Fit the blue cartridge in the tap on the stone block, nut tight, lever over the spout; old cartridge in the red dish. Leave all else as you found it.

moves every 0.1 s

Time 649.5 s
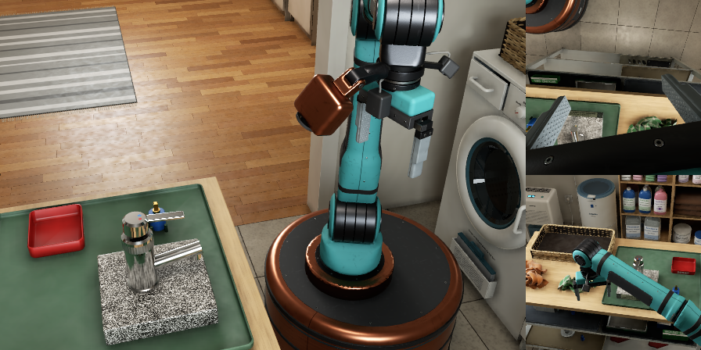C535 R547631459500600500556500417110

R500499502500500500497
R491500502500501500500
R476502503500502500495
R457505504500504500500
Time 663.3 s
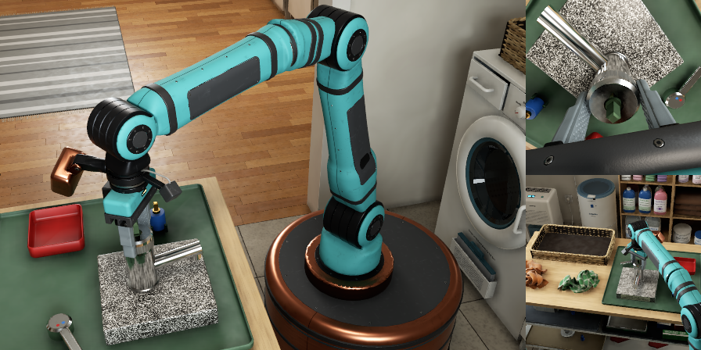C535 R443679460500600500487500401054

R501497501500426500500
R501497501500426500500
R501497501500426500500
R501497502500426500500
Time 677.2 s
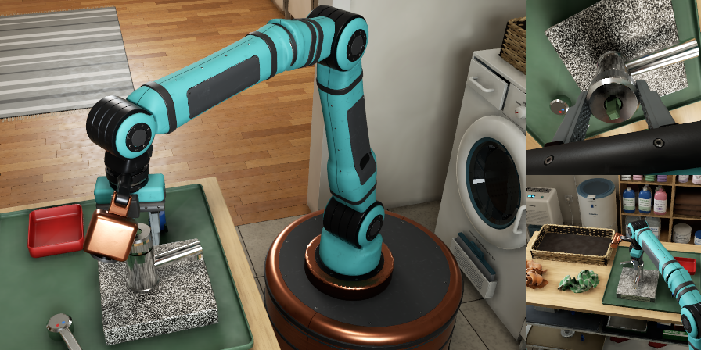C535 R443678459500600500598500520053

R501496502500426500500
R500496502500426500500
R500496502500429500500
R500496502500447500500
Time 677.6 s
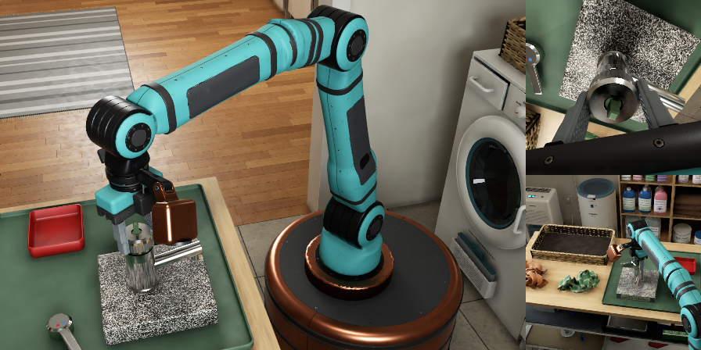C535 R443678460500600500554500584053

R500496502500468500500
hold
hold
hold
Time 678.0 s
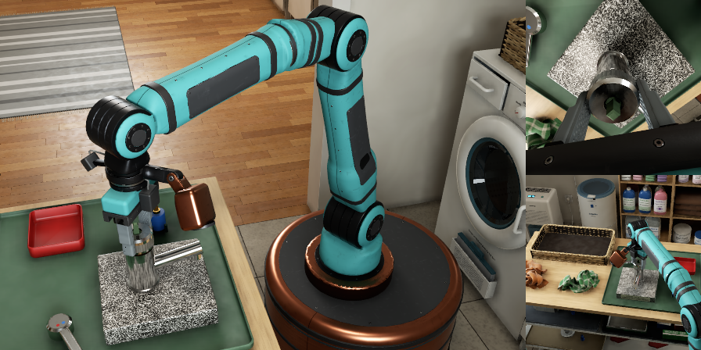C535 R443678460501600500529500596053

hold
R500499501
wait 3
R500498502500523500512
R500497502500545500500
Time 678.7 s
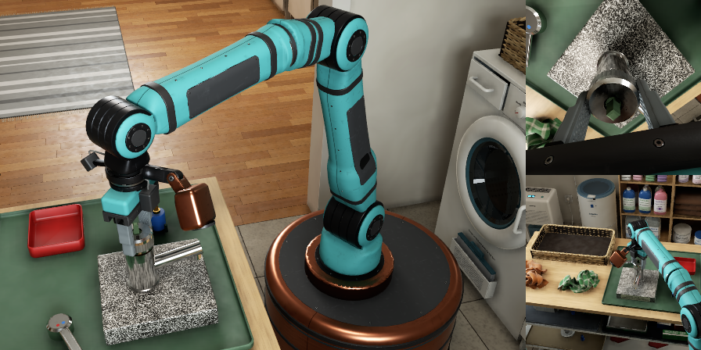C535 R443678460501600500532500595057

R500497502500563501500
R500497501500570501500
R501498501500572501500
R501499501500573500500
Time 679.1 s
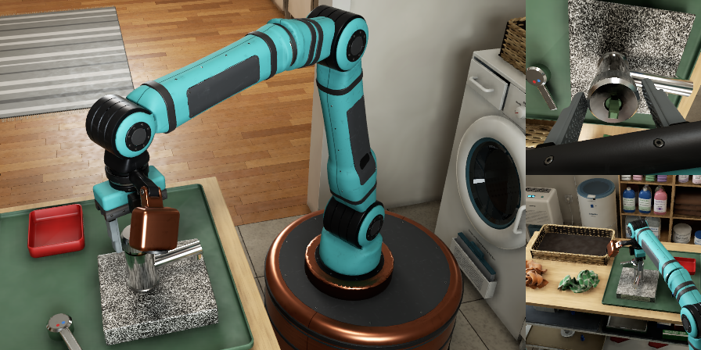C535 R443677460500600500586500551065

R501499501499574500500
R500499501499574500500
R500499501500574501500
R500499501500574501500
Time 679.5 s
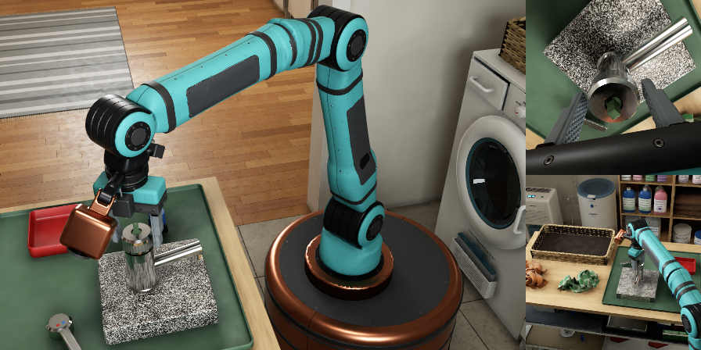C535 R443678460500600500596500473065

R501499501500573501500
R501499501500573500500
R501499501500573500500
R500499501500574500500
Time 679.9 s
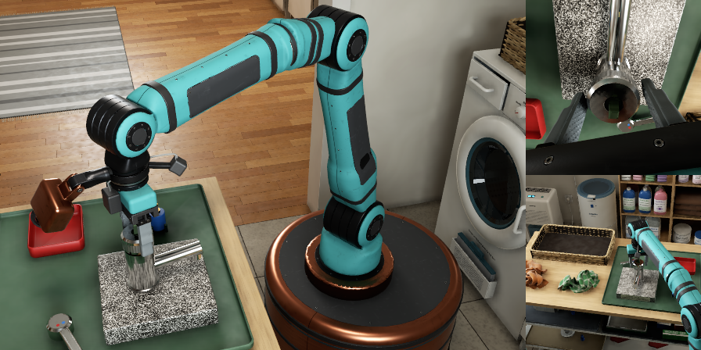C535 R443678460500600500548500412065

R500499501500574500500
R501499501500574500500
R501499501501573500500
R501499501501573500500
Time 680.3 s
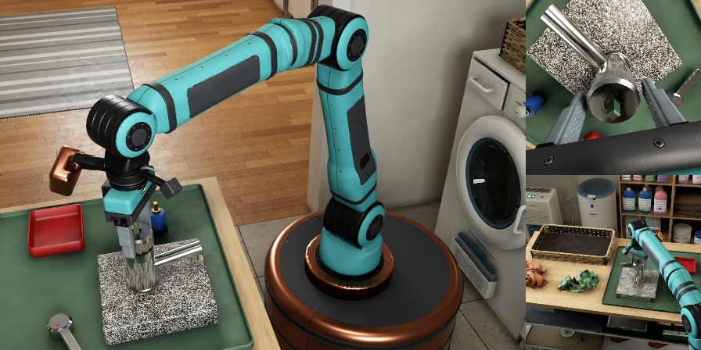C535 R443678460500600500470500405065

R500499501501573500500
R500499501500574500500
R500499501500574500500
R501499502500574500500
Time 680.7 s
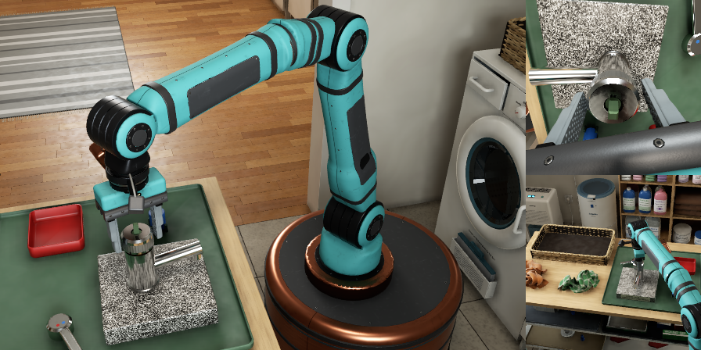C535 R443678460500600500411500455065

R501499502500573500500
R501499501500570500500
R500499501500555500500
R500499501500536499460
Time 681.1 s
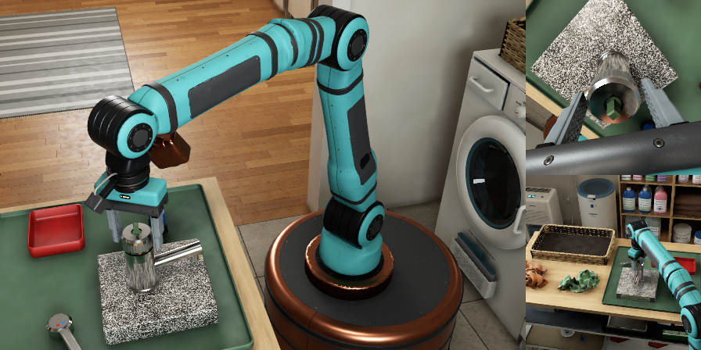C535 R443678460499600500404499529065

R500498501500515499460
R500498501500498500460
R500498501500474500490
R500498501500452500490
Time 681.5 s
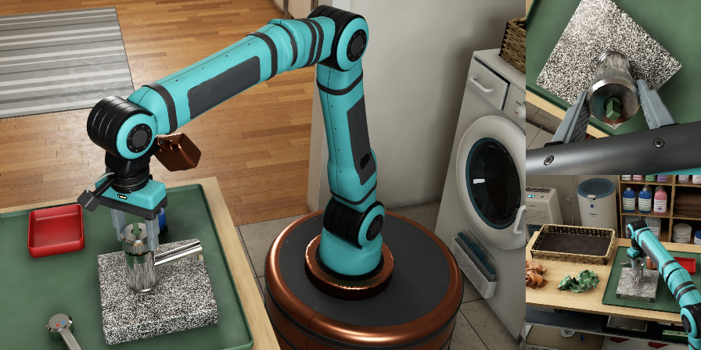C535 R443678460500600500406500535054

R500498501500437500490
R501498501500429500500
R501498501500428500500
R501497501500427500500
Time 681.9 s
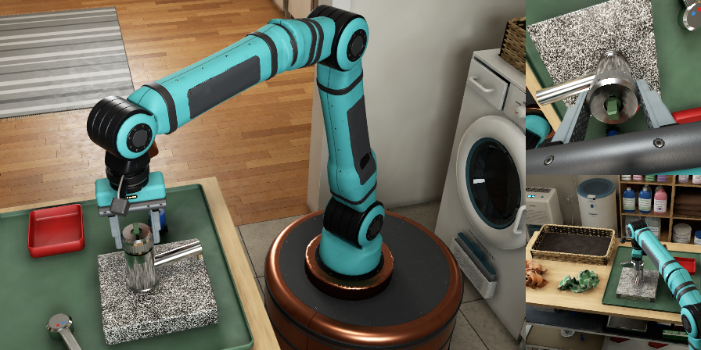C535 R443678460500600500406500465054

R501497501500427500500
R501497501500426500500
R501497501500426500500
R501497501500426500500
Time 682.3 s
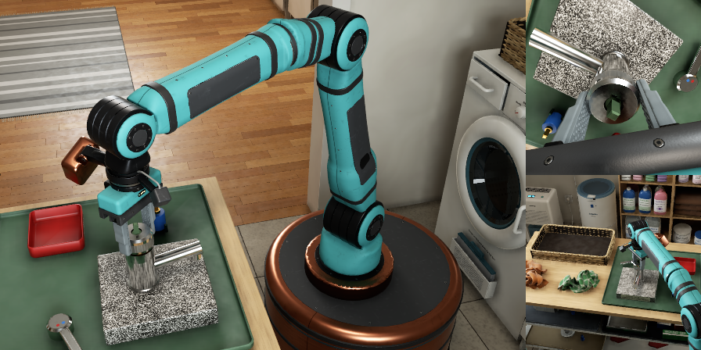C535 R443678460500600500460500408054

R501497502500426500500
R501497502500427500500
R501497502500427500500
R501497502500427500500
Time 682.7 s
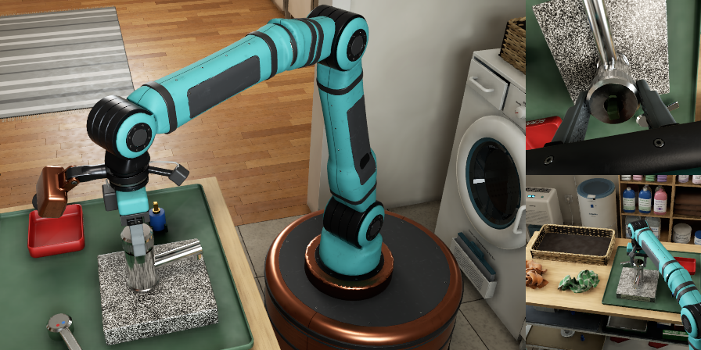C535 R443678460500600500538500407054

R501496502500426500500
R501496502500426500500
R501496502500426500500
R501496502500426500500
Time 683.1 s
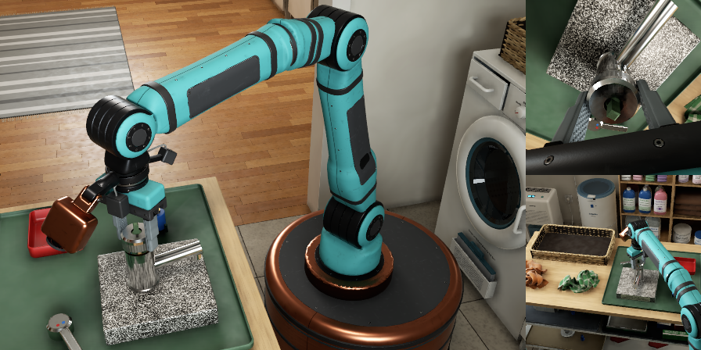C535 R443678460500600500593500463054

R501496502500426500500
R500496502500427500500
R500496502500427500500
R500496502500427500500
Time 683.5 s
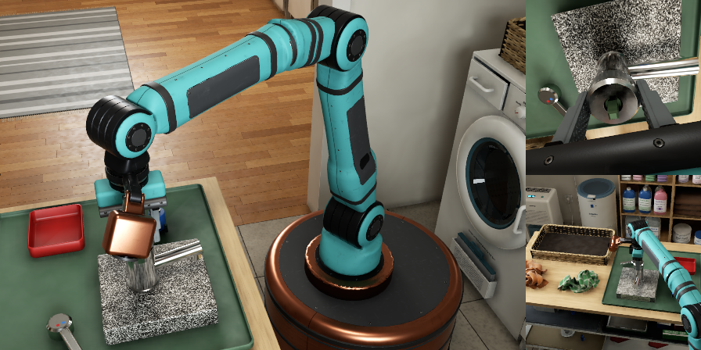C535 R443678460500600500591500541054

R500496502500426500500
R500496501500430500500
R500496501500448500500
R501497501
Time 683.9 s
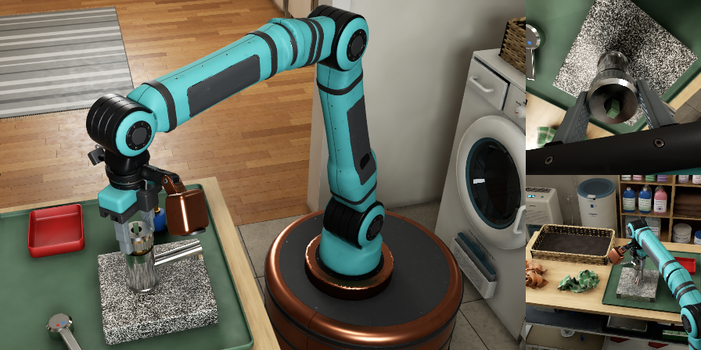C535 R443677460500600500539500592054

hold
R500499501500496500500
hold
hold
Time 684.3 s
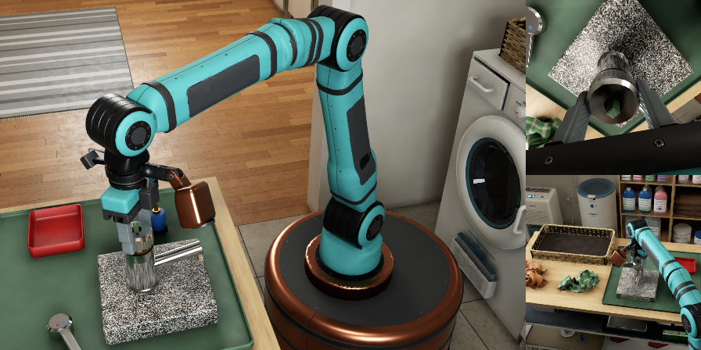C535 R443677460500600500529500596054

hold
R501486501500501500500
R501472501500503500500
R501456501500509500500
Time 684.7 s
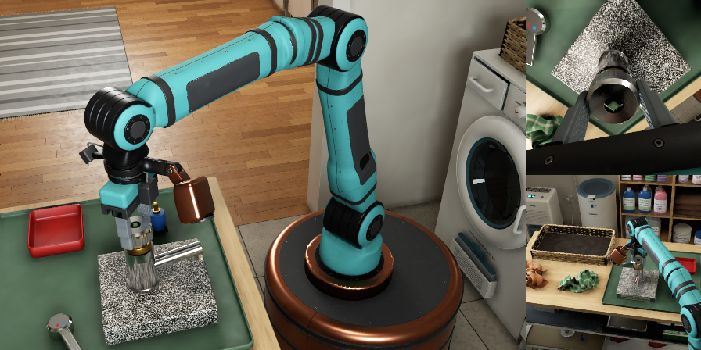C535 R443673460500600500531500595055

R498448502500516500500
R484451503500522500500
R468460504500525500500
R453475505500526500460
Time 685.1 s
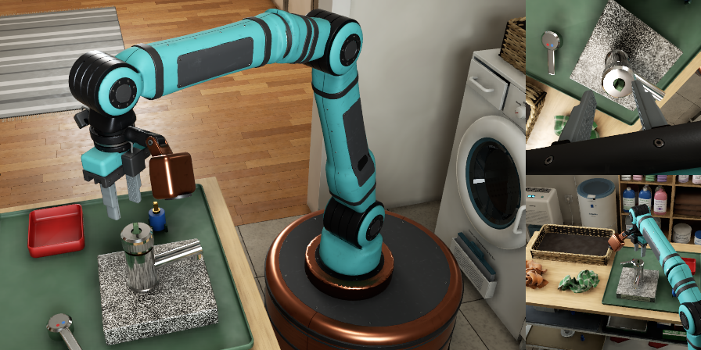C535 R438658460500600500551500586043

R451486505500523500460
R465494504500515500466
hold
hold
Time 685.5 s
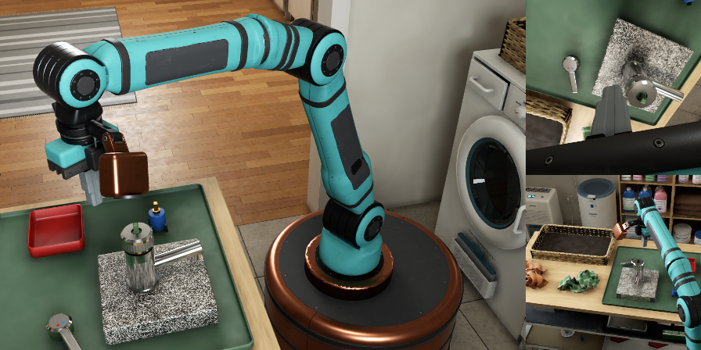C535 R427656460501600500565500576000

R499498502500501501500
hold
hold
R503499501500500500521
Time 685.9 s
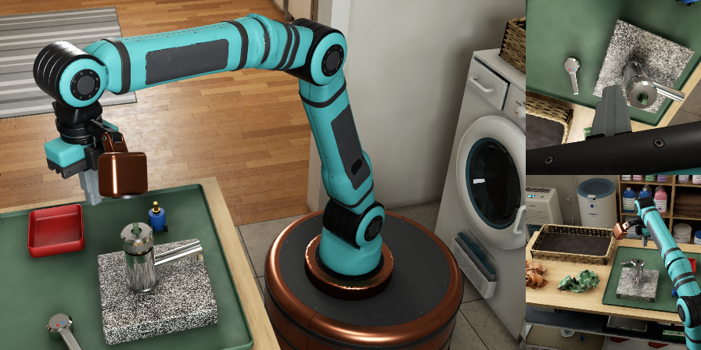C535 R427656461500600500565500576000

R514498500
R527498499500500500540
R541505498500500500531
R547514497500500500527
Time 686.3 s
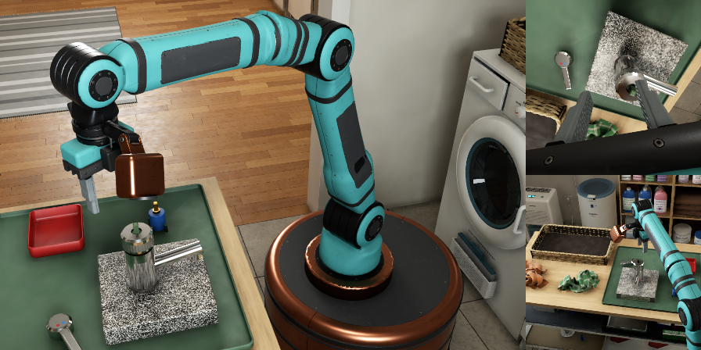C535 R435657460500600500565500576062

R538524498
R526527499
R512521500
hold
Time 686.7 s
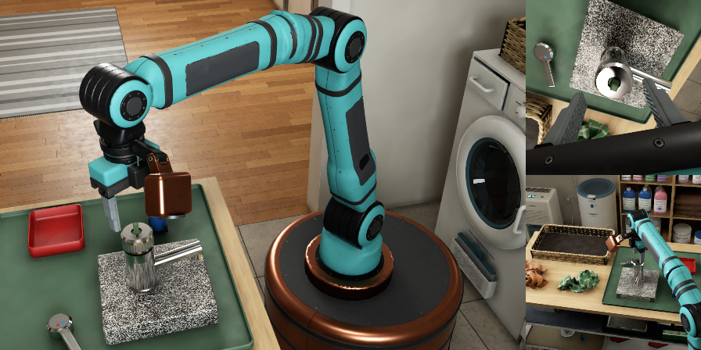C535 R443665460500600501565500576068

hold
hold
hold
R501508501
R501518501499500501500
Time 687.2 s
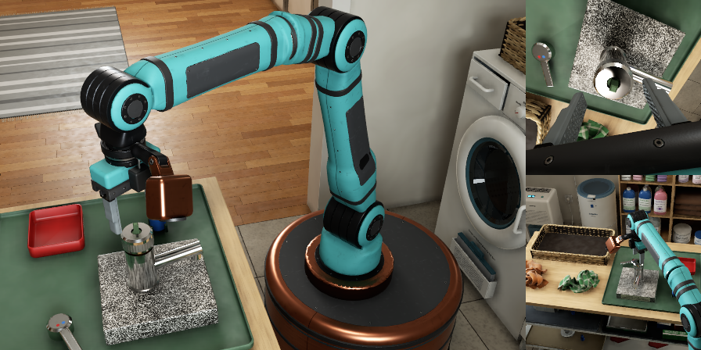C535 R443666459500600500565500576068

R501527501
R501529502
R501526502
R501520501
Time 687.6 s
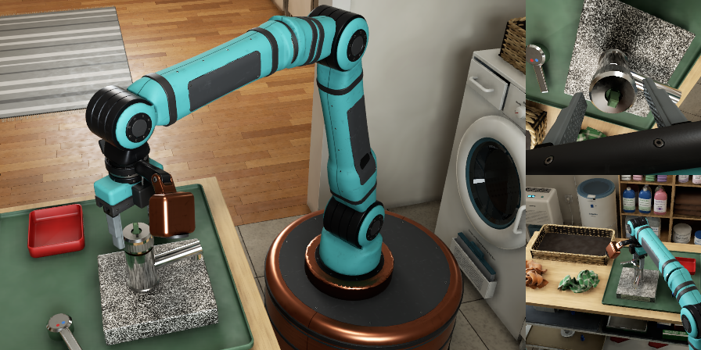C535 R443675459499600500565501576068

R501512501
hold
hold
R501499501500500500460
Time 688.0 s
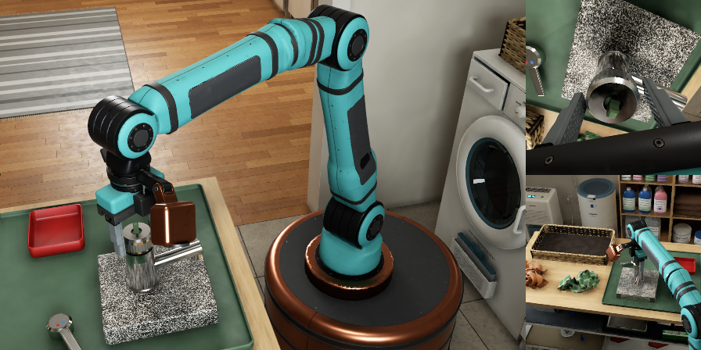C535 R443678459499600500565501576068

R500499501500500500460
R500499501500500500460
R500499502500500500490
R500499502500500500490
R500499502500500500490
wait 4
R500498501500492500500
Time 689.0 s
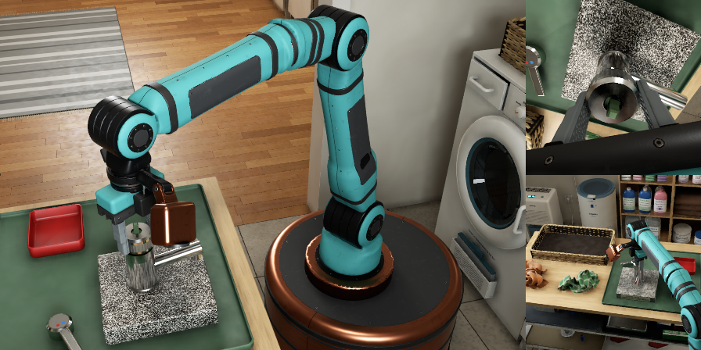C535 R443678459500600500565501576054

R500498501500484500500
R500497501500478500500
R501497501500476500500
R501497501499481500500
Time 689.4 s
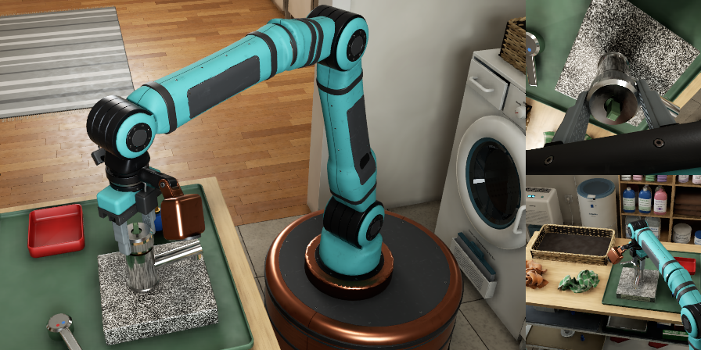C535 R443678460500600500549500587054

hold
hold
hold
R501497501500497500500
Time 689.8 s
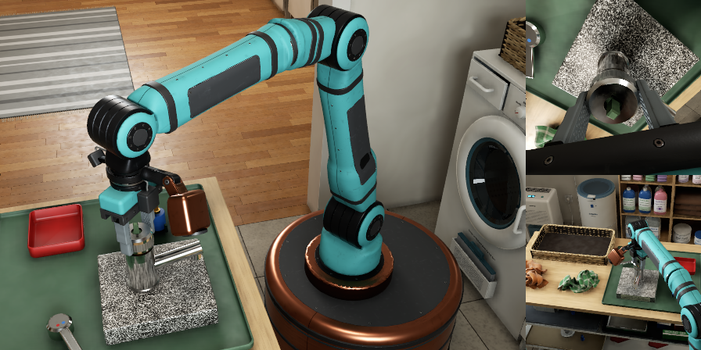C535 R443678460500600499542501591054

hold
hold
R501486501500501500500
R501471501500503500500
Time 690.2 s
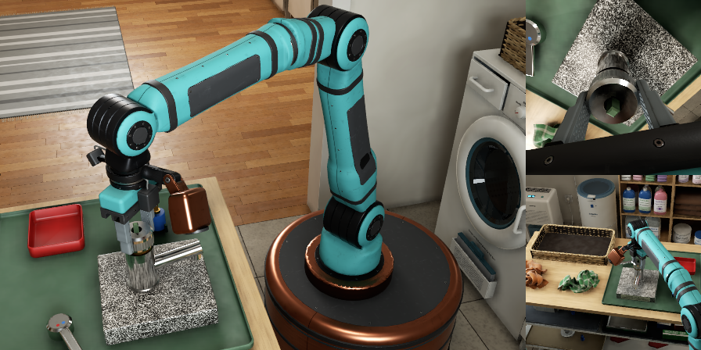C535 R443676459500600500542500591054

R499454501500509500500
R495445502500516500500
R478449503500522500500
R461460504500525500500
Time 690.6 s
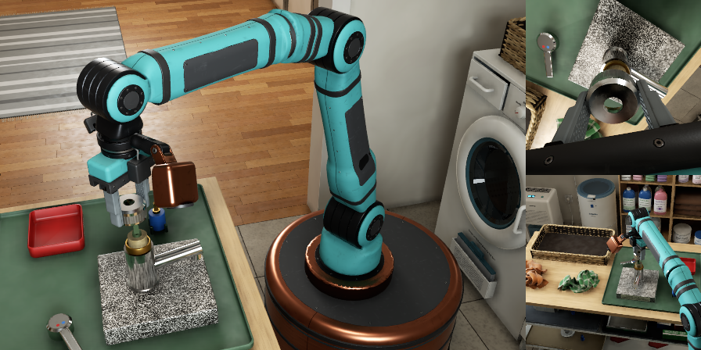C535 R440660460500600499556501583054

R444477506500526500500
R436491507500526500500
R434505507500526500500
R437517507500526501500
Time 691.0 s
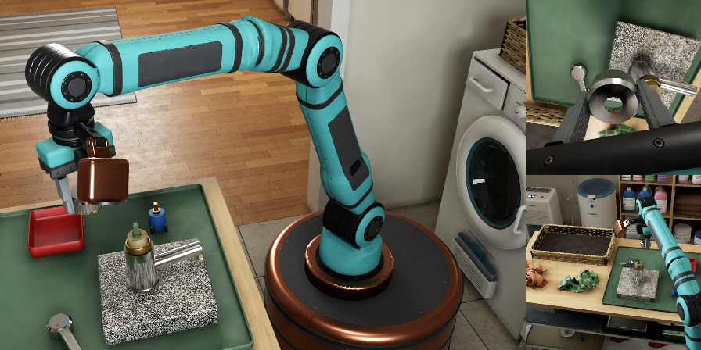C535 R421658461500600500577500563054

R443531506500526501500
R452542505500526501500
R463552505500526501500
R473559503500526501500
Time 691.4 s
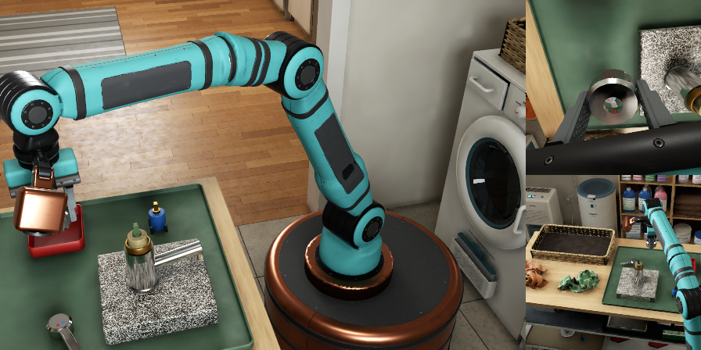C535 R406672462500600500592500539054

R482563503500526501500
R489565502500526500500
R495567502500526500500
R498566501500525500500
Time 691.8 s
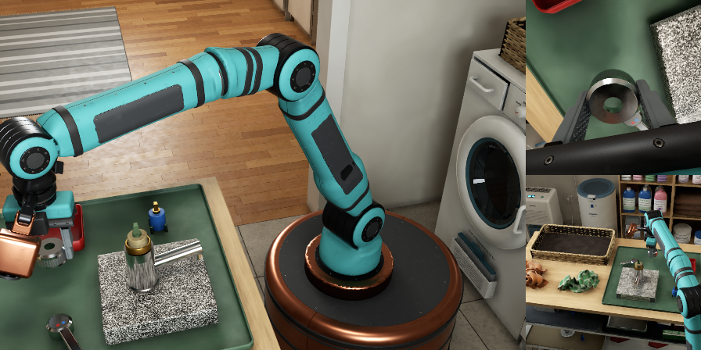C535 R402692462500600500599500511054

R500561501500523501500
R501552501500519501500
R501539501499513501500
R501527501
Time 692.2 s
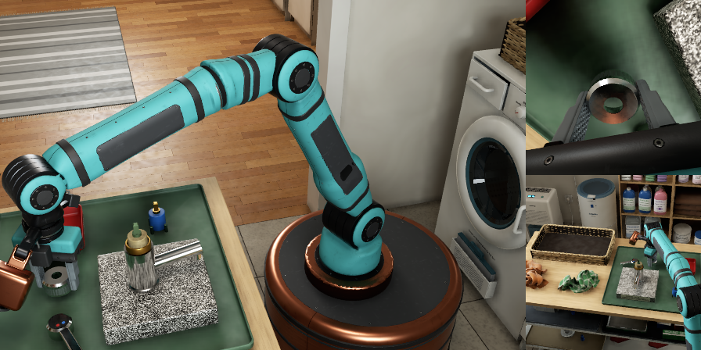C535 R402709462499600500600501491054

R501515501
hold
hold
hold
R501500501500500500514
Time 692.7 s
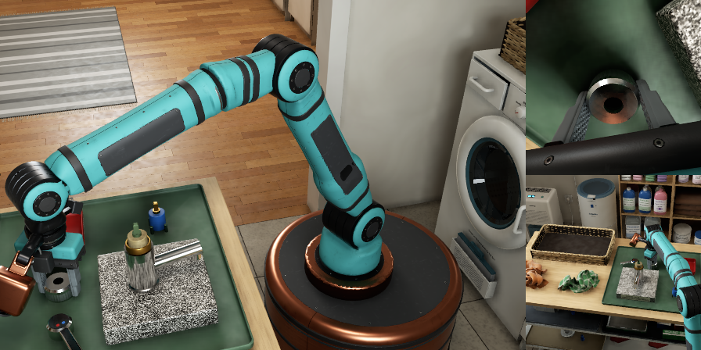C535 R402711462499600500599501490054

hold
hold
hold
R501495500
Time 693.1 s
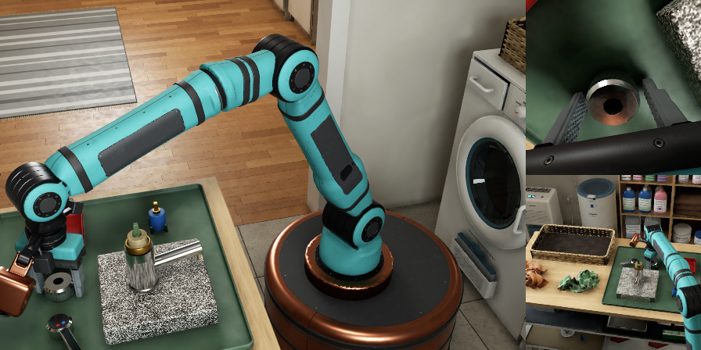C535 R402712462499600500599501490068

R500484500
R500470500500501500497
R500457501500507500500
R501449501500514500493
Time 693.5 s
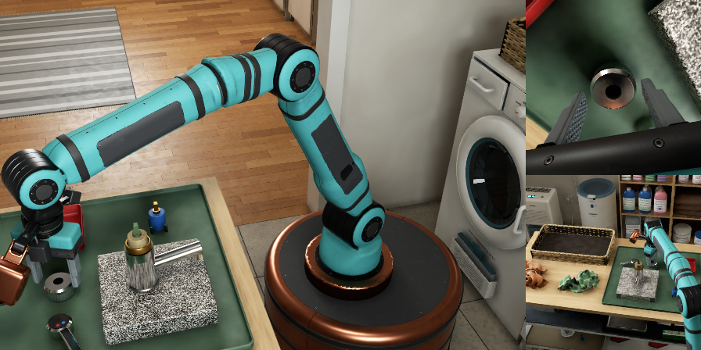C535 R402703462499600500599501486060

R502445501500520500500
R503444501500523500495
R505444500500524500500
R509444500500525500495
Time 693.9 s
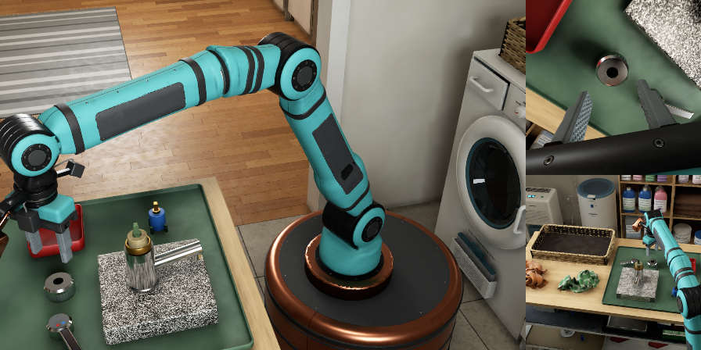C535 R403686462499600500593501463050

R514445500500525500500
R519447500500525500495
R526451500500525500500
R532456499500525500495
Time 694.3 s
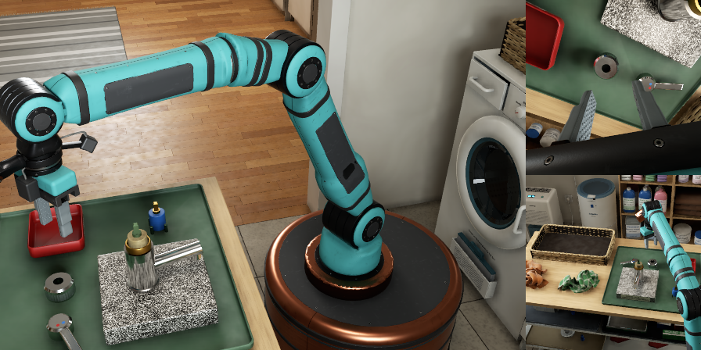C535 R409670462499600500579501439040

R540463498500525500500
R546472497500525500495
R551480497500525500500
R553488498500525500495
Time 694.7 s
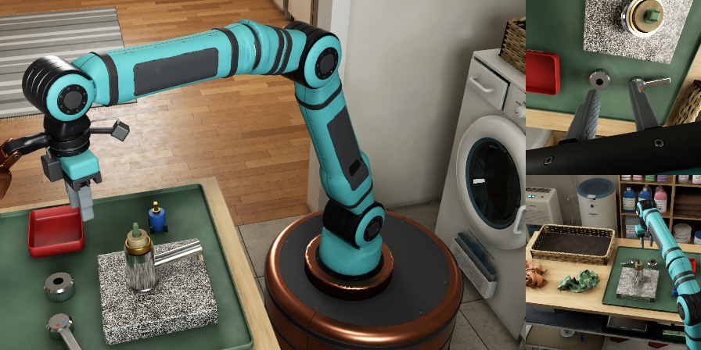C535 R423662461499600500559501420030

R554494497500525500500
R553500497500525499496
R547506497500523499500
R538510499500519499500
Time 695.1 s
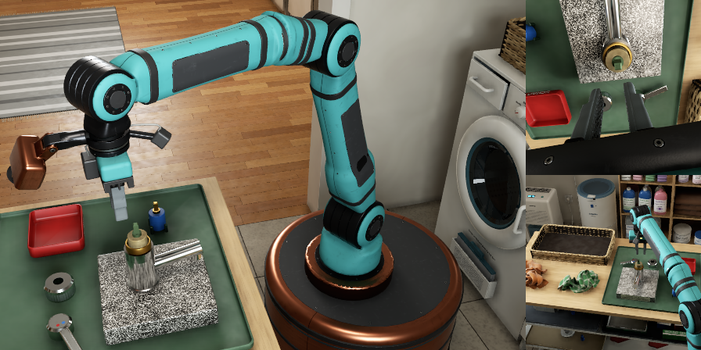C535 R438662460500600501536501407026

R525509499500513500500
R514505501
hold
R502500501
